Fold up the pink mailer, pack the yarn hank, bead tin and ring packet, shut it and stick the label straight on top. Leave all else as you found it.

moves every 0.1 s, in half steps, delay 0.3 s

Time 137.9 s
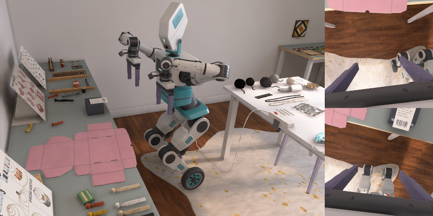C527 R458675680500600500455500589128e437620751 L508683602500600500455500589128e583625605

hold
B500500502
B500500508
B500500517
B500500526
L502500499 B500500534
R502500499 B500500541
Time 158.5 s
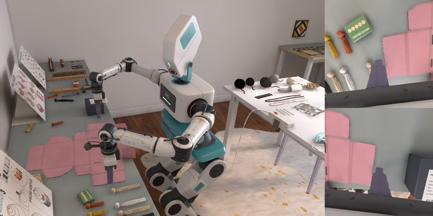C527 R407720635501600497472504596000e448652700 L450720490499600504472496596000e524660475

R501526493 L497524508
R504512489 L497512512
R504502485 L496504515
R503502488 L495502513
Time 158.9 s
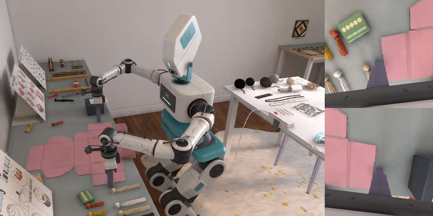C527 R408727633501600497472503596000e447654699 L449727492499600504472496596000e524663475

hold
R501494493 L497494508
R501484493 L497484508
R504468489496500500500 L496468511
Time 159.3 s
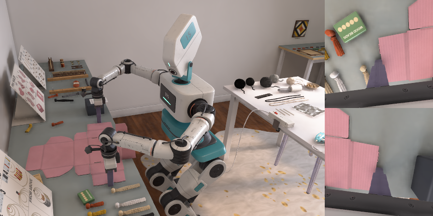C527 R408727632501600497472503596000e446654698 L449727493499600503472497596000e523663475

R506458484493500499500e503480501 L494458516507500501500
R509450472489498496500 L489450529512500503500
R511444457487498495500 L486446542516502506500
R516448444482500495500 L482450557519502507500
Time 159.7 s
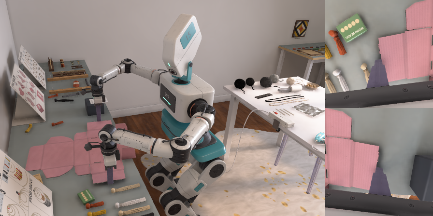C527 R408721631501600496472504596000e446652698 L449721494499600504471496596000e522661475

R518462434480500494500 L479462567519502507500
R520482429480498494500 L479482572518500505500
R520498429480500494500 L479500572520500504500e486508507
R518516434482500495500 L479518567518502505500e489510505
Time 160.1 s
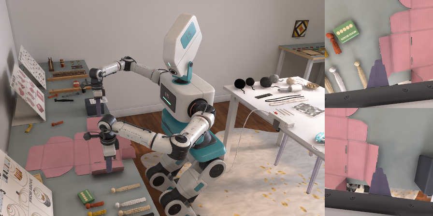C527 R411709621504599485472515595000e445649696 L446709504495599515472484595000e520659477

R516530440485500496500 L480532560515500504500
R513542448487500495500 L484544552515500504500
R512552455487500495500 L485552544515500504500
R509560467489500496500e496522495 L488560532512500501500
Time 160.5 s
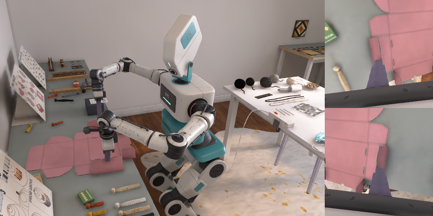C527 R416710606508596472473529592000e443651693 L441710519492596527473471592000e517661478

R507552472493500499500 L491550528
R504536485 L496536515503500501500
L499516507501500502500
R501480497503500501500 L501480502496500500500
